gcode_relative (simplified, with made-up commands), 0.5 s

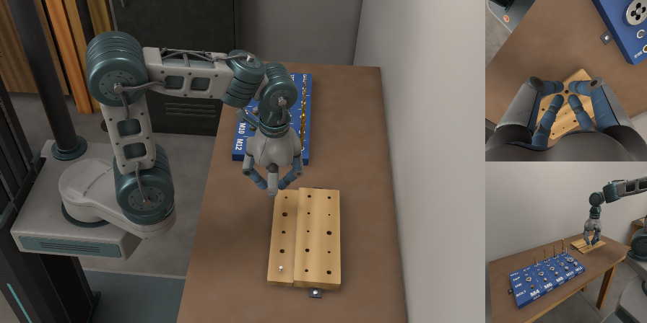R 464 26 89, 0 0 -100, 100 7 0, 18, tips 0 -19 158, 19 0 158, 0 18 157, -19 0 158. Base. Camera 510 -789 980, -9 70 -71, 99 12 -2

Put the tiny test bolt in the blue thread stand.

G91 G1 X14.9 Y-73.6 Z-5.9 A0.0 B-0.2 C19.9 S18.2
